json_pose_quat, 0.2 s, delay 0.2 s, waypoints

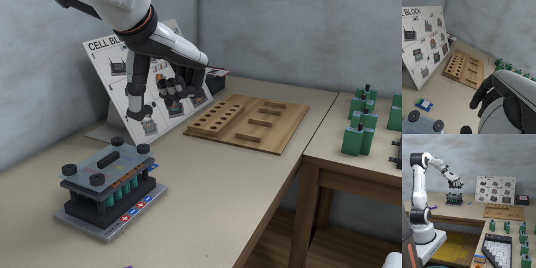R 603 4 197, 13 -4 -99, -4 -100 4, 22, tips 24 36 154, 24 97 156, 9 62 106, -14 57 94, -30 56 84. Base. Camera 173 497 469, 51 -74 -44, -83 -56 0
{"arm": {"position": [0.603, 0.004, 0.197], "rotation": [0.019, 0.998, -0.019, 0.064], "gripper": 0.022, "thumb": [0.024, 0.036, 0.154], "index": [0.024, 0.097, 0.156], "middle": [0.009, 0.062, 0.106], "ring": [-0.014, 0.057, 0.094], "little": [-0.030, 0.056, 0.084]}, "base": [0.000, 0.000, 0.000]}

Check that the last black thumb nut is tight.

{"arm": {"position": [0.596, 0.004, 0.207], "rotation": [0.020, 0.998, -0.018, 0.059], "gripper": 0.023, "thumb": [0.023, 0.035, 0.154], "index": [0.024, 0.098, 0.156], "middle": [0.009, 0.062, 0.105]}}
